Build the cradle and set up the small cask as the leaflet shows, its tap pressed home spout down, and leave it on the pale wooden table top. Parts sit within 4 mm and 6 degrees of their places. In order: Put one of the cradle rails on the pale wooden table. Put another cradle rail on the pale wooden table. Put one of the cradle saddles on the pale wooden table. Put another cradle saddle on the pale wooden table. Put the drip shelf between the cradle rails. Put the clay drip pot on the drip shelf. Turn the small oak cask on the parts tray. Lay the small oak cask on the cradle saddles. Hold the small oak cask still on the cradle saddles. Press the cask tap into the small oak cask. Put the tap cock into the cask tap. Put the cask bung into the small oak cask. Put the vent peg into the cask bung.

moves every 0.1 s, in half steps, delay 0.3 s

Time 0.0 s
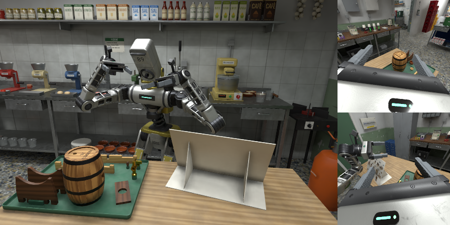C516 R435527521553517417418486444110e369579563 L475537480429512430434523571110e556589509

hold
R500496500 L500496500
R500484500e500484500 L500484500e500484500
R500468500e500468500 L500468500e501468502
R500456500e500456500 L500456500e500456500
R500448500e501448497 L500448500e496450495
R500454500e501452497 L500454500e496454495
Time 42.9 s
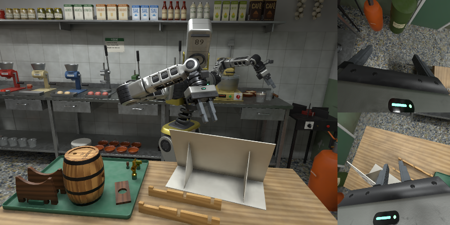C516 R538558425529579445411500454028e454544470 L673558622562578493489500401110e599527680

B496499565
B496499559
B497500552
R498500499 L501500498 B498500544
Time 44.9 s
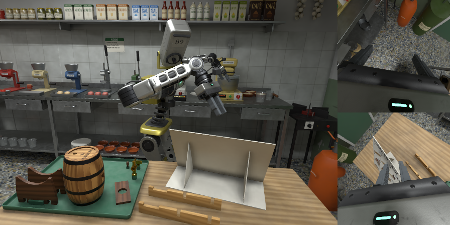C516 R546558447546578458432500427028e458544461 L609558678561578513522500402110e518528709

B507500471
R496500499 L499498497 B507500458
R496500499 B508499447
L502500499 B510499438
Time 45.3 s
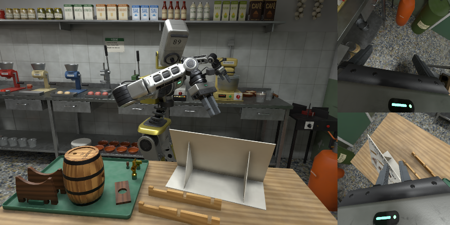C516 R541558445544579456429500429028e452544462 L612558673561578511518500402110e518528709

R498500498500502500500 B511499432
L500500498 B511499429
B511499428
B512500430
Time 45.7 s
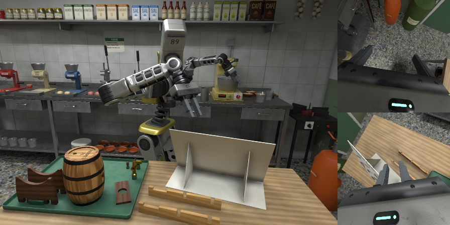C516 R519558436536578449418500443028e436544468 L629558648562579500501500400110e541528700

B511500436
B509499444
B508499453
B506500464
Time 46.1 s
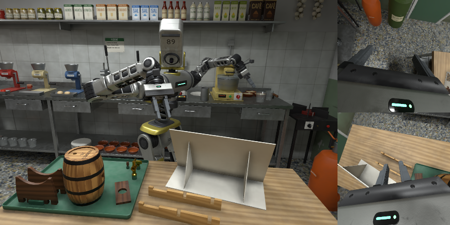C516 R490558430523578443407500463028e416544479 L643558613561579487479500402110e570528683

R502500500 L502500502 B504500478
R504500501 L501500504 B501500491
R502500502500498500500 L499500504
hold
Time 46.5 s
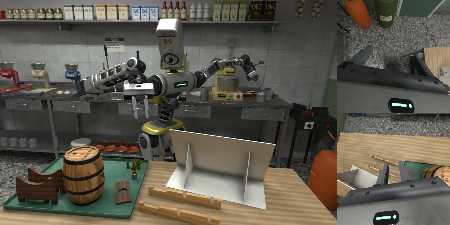C516 R472558430516578440403500475028e404544489 L648558591558579479466500406110e586528668

R500500500500500500500
hold
hold
hold
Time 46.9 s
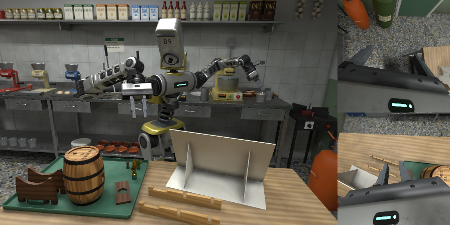C516 R471558430516578440403500475028e403544491 L648558590558578479466500406110e587528667

R481506496500506500512
R457516491502516500500
R429526485504524501500
R411532479506532501500
R402536475506536501500
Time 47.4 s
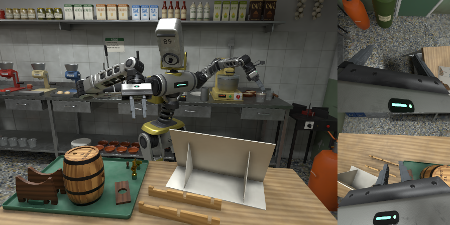C516 R470558430515578440403500477032e402544492 L648558590558578479466500406110e587528667

R402538473506538501500
R417534475504534501500
R432530478504530501500e492502512
R432532480504532499500
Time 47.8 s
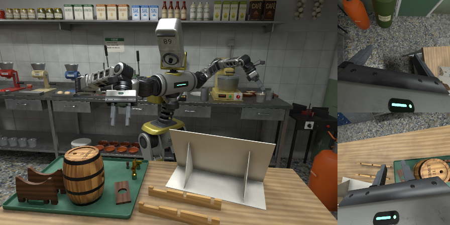C516 R451565425501581441400501500040e397542500 L648558590558578479466500406110e587528667

R426536482506536499500
R412542483508542498500
R404546484507548496500
R400548492505554497500
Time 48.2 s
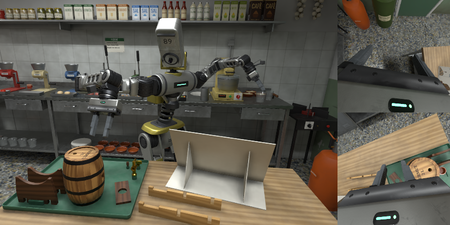C516 R434573420487583446403501525040e395541504 L648558590558579479466500406110e587527667

R401548497507556496500
R404548503507558494500e505510487
R409550506505558495500
R416552510505558493500
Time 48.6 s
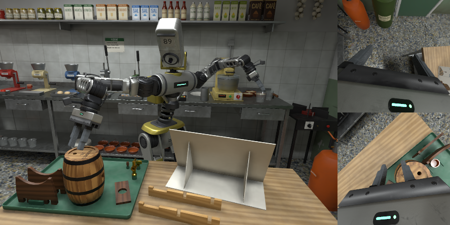C516 R413583418471586459419501558040e395540504 L648558590558578479466500406110e587527667

R423554515505558493500
R430558518504558491500
R437560520502556491500
R449558521501552494500
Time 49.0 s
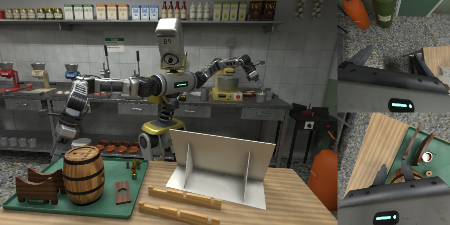C516 R393594419461590479452500588040e397541501 L648558590558578479466500406110e587528667

R462554521501544494500
R470550515501528496500
R475548510500514498500
R486536503500506498500
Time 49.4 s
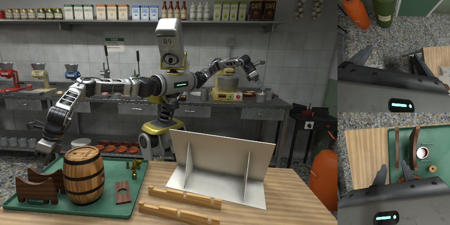C516 R379607424462592497494500600040e399543496 L648558590558578479466500406110e587528667

R492520502
R498510500
hold
R500500500
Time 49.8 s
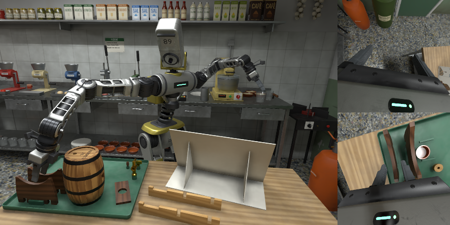C516 R373617426464593503509500600040e401544493 L648558590558578479466500406110e587528667

hold
hold
Re497508503
hold
Re495516503
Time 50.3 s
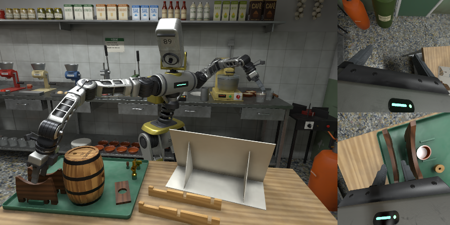C516 R373619426465593503508500600040e401545493 L648558590558578479466500406110e587528667

Re495520505 Le502504500
Re497520505 Le502502500
Re499518506
hold
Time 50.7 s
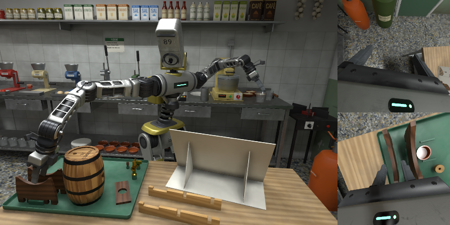C516 R373619426465593503508500600040e401547493 L648558590558579479466500406110e587528667

Re499518504
Re498524502
Re499524504
Re499522506
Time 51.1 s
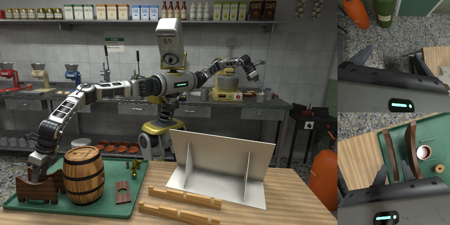C516 R373619426464593503508500600040e400550494 L648558590558578479466500406110e587528667

Re500522502
Re502522500
Re502522500
hold
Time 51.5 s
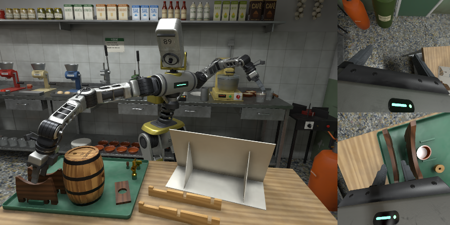C516 R373619426465594503508500600040e400556495 L648558590558578479466500406110e587528667

hold
hold
R498504500
R491516498
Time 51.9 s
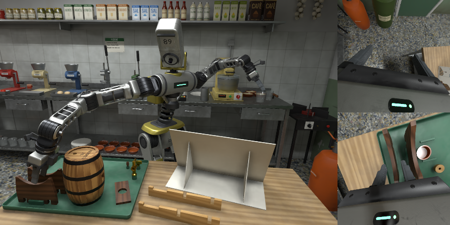C516 R373619426465593503508500600040e400560496 L648558590558578479466500406110e587528667

R485530497
R485538497
R485540499
R488534501
R490524500
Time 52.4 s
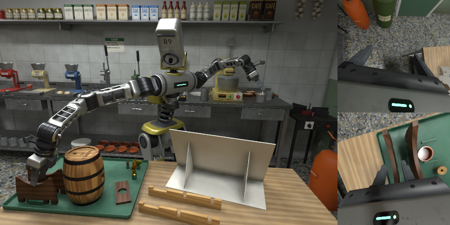C516 R371622426464593503508500600040e401559495 L648558590558578479466500406110e587528667

R496512499
R498504500
hold
R500500500500500502460
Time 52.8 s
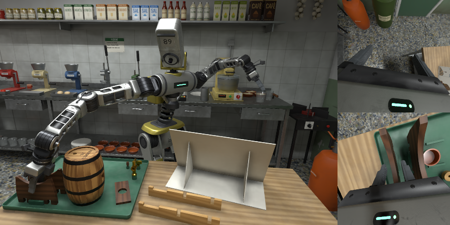C516 R368630426465593503508500600040e402559492 L648558590558578479466500406110e587528667

hold
hold
hold
hold
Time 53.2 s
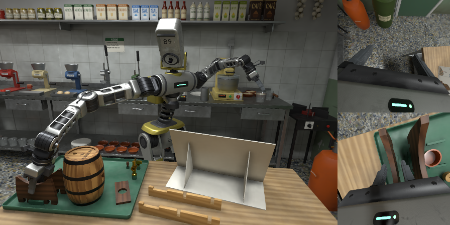C516 R368630426464593503508500600025e402559492 L648558590558578479466500406110e587528667

hold
R500482500e496508511
R502462500
R507442494500498500500
R517428486500496500500
R536426467500494500500
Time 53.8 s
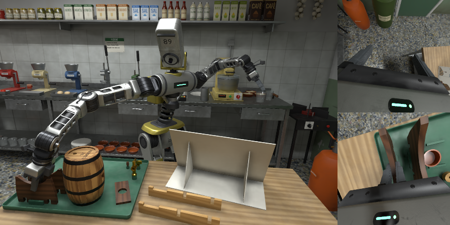C516 R368629426464593503508500600012e402560493 L648558590558579479466500406110e587528667

R555430453500490500500
R566434448500488500500
R571438451500488500500
R578444454500488500500
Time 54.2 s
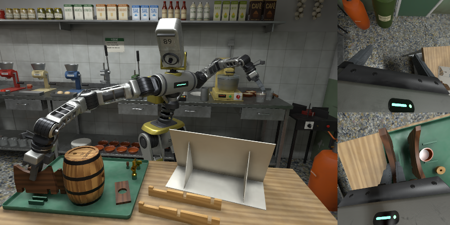C516 R373614422464593502505500600012e402557493 L648558590558578479466500406110e587528667

R583448459500488500500
R587454466500488500500
R589462474500486500500
R578474483500488500500
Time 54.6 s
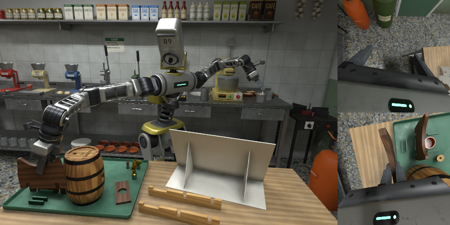C516 R388601411464593498496500600012e408550484 L648558590558578479466500406110e587528667

R565484490500490500500
R571490495500488500500
R584494500500486500500
R596500507500484500500
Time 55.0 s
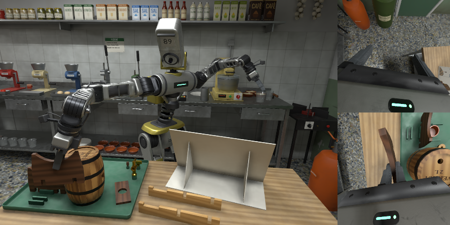C516 R407592405464593495486500599012e413546478 L648558590558578479466500406110e587528667

R601506512500482500500e518486490
R603510512500480498500
R605510512500480498500
R605514512502478500500
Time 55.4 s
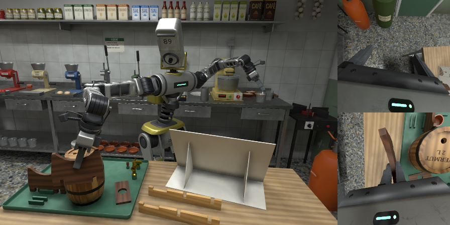C516 R425591405464593491476500597012e417544476 L648558590558578479466500406110e587528667

R605516510502476500500
R604516508500476500500
R601518504500474498500
R593518504500476498500e551484479
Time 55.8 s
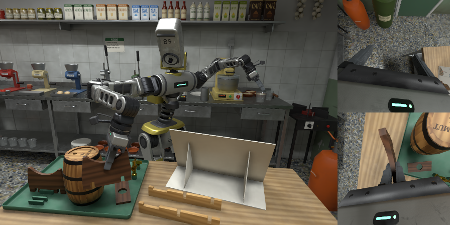C516 R448594407466593486461500592012e423541472 L648558590558578479466500406110e587528667

R582518502500478500500
R574514500500480500500
R569516499500480500500
R580518501500476498500
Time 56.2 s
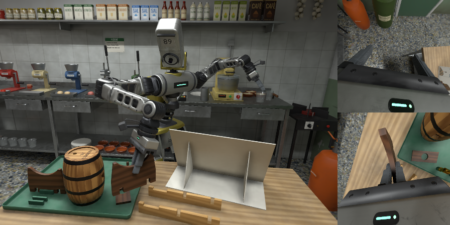C516 R471598408470593480444500583012e433538466 L648558590558578479466500406110e588528667

R595520503500472498500
R605520503500468500500
R606520505500468500500
R607516509500468500500
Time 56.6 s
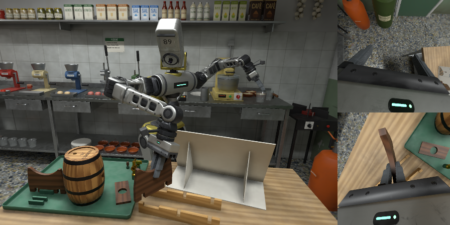C516 R488602408474593475431500572012e444537463 L648558590558578479466500406110e588528667

R605514512498466500500
R605514512498466498500
R601514512500468498500
R583518512500472500500
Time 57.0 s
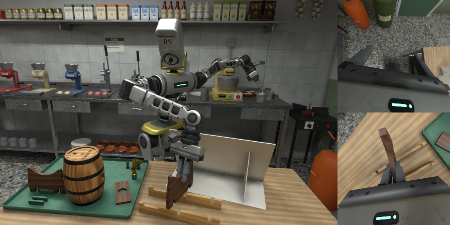C516 R511606409480593470416499554012e461539460 L648558590558578479466500406110e588528667

R561522509500480500500
R531528503500490498500e528512504
R509532502e513508501
R500524500
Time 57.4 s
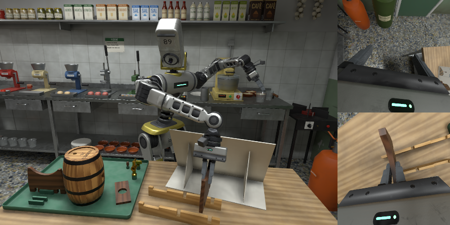C516 R533610411488593466405500532012e476542461 L648558590558578479466500406110e588528667

R500514500
hold
R498502500
hold
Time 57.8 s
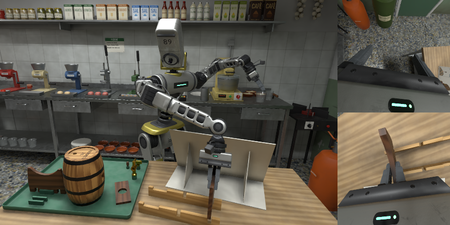C516 R537617412491593465404500527012e480544462 L648558590558578479466500406110e588529667

hold
hold
R502508500500500502500
R502516502498500502500
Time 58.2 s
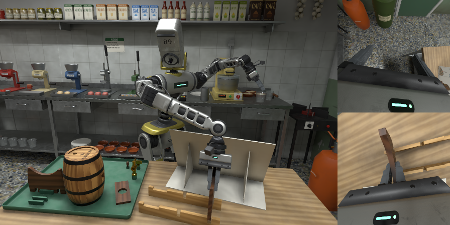C516 R537617412491593465404501527012e480545462 L648558590558578479466500406110e588528667

R502516502
R500514500
R500518500
R500524500
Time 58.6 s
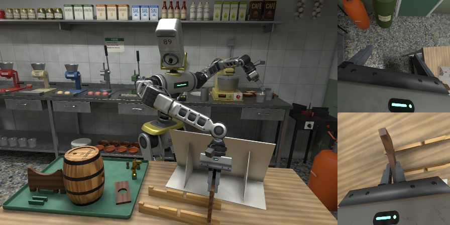C516 R537620412490593465404500527012e482546462 L648558590558578479466500406110e588528667

R500526500
R500526500
R500526500
R500526500
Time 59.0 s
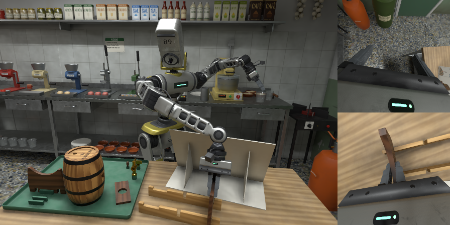C516 R537624412490593465404500527012e482548462 L648558590558578479466500406110e588528667

R500520500
R500512500
R500506500
hold
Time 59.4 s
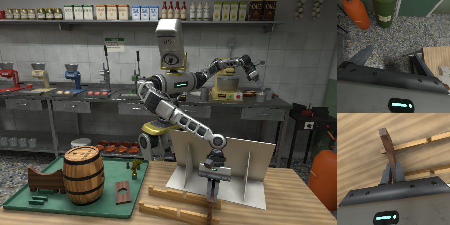C516 R537630412490593465404500527012e484552463 L648558590558578479466500406110e588528667

hold
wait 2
R500502500500500500516
hold
hold
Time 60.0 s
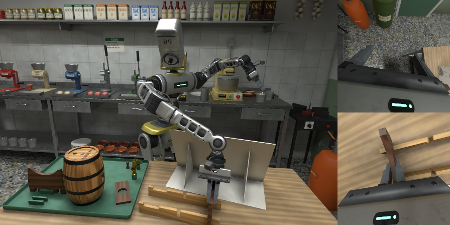C516 R537631412490593465404500527012e484553463 L648558590558578479466500406110e588528667

hold
R500488502
R501470506
R502452510
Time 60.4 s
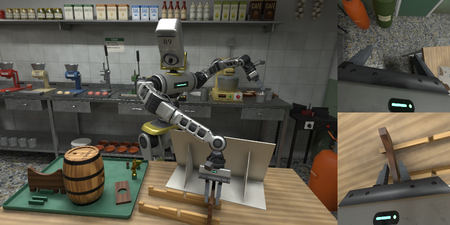C516 R537632412490593465404500527028e484553463 L648558590558578479466500406110e588528667

R500440510
R481442506
R451454501
R423466495500502502500
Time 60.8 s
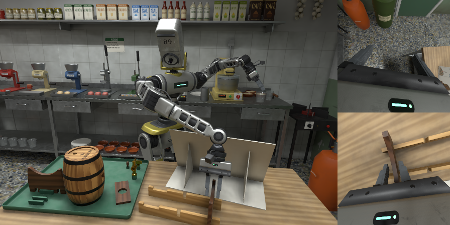C516 R538624413490593465404500527028e483549462 L648558590558578479466500406110e588528667

R404476491500504502500
R393482491502504500512
R391482489502506500500
R393482489500506500500e406488513
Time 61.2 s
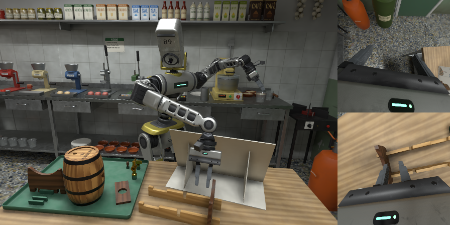C516 R525614413489593465404499528028e471542460 L648558590558578479466500406110e588528667

R393482489500506500500
R391482489500508502500
R391484487500510502500
R399486488502512500500
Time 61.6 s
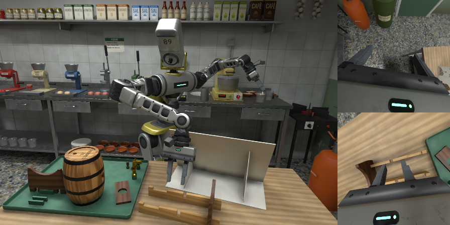C516 R501610411488593465405500532040e448539462 L648558590558578479466500406110e588528667

R408488490502512500500
R418488492500512502500
R427490494500512502500
R423488493500514500500
